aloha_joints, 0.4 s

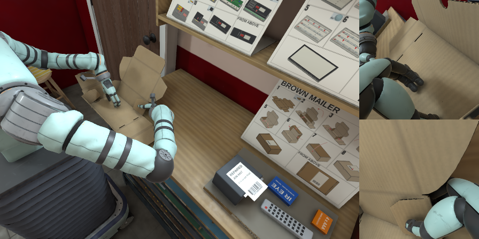R joints 42 53 -60 98 118 -34 56, 439 -67 884, -37 89 -26, 84 20 -51, 5, tips 13 30 103, 18 48 105, 3 47 104. L joints 34 40 -43 116 90 -80 -6, 359 59 865, 0 -3 -100, -4 100 -3, 47, tips 11 -10 104, 18 -70 105, 3 -69 105. Torso joints 277. Base. Camera 46 -661 1536, 52 45 -72, 71 -70 7
[0.596, 0.693, -0.758, 2.017, 1.578, -1.401, -0.099, 0.59, 0.011, -0.010, 0.104, 0.018, -0.070, 0.105, 0.003, -0.069, 0.105, 0.736, 0.928, -1.043, 1.704, 2.066, -0.586, 0.970, 0.06, 0.013, 0.030, 0.103, 0.018, 0.048, 0.105, 0.003, 0.047, 0.104, 0.277, 0.000, 0.000, 0.000]

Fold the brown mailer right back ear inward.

[0.566, 0.688, -0.753, 1.999, 1.577, -1.374, -0.157, 0.60, 0.014, -0.008, 0.104, 0.018, -0.070, 0.105, 0.003, -0.070, 0.105, 0.732, 0.930, -1.040, 1.707, 2.062, -0.582, 0.963, 0.05, 0.012, 0.030, 0.103, 0.017, 0.046, 0.105, 0.003, 0.047, 0.104, 0.277, 0.000, 0.000, 0.000]
